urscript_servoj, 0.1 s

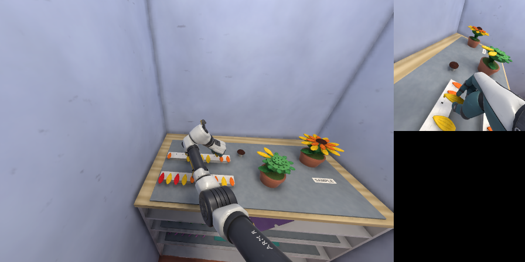R joints 55 -11 46 -48 -95 110, 651 -236 96, 30 -6 -95, -19 -98 0, 7, tips 15 31 124, 16 61 125, 7 43 67, -10 41 59, -21 40 54. Torso joints 345. Base. Head -10 31. Camera 101 -17 626, 82 -15 -55, -17 -99 1
servoj([0.9542, -0.1976, 0.8036, -0.8328, -1.6522, 1.9143])
rq_move(237)
set_thumb([0.015, 0.031, 0.124])
set_index([0.016, 0.061, 0.125])
set_middle([0.007, 0.043, 0.067])
set_ring([-0.010, 0.041, 0.059])
set_little([-0.021, 0.040, 0.054])
set_torso([0.345])
set_base([0.000, 0.000, 0.0000])
set_head([-0.1722, 0.5397])

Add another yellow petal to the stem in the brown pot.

servoj([0.9000, -0.1357, 1.0317, -0.7576, -1.6495, 1.6237])
rq_move(255)
set_thumb([0.016, 0.036, 0.123])
set_index([0.016, 0.057, 0.124])
set_middle([0.006, 0.043, 0.066])
set_ring([-0.010, 0.040, 0.060])
set_base([0.000, 0.000, 0.0001])
set_head([-0.1709, 0.5397])
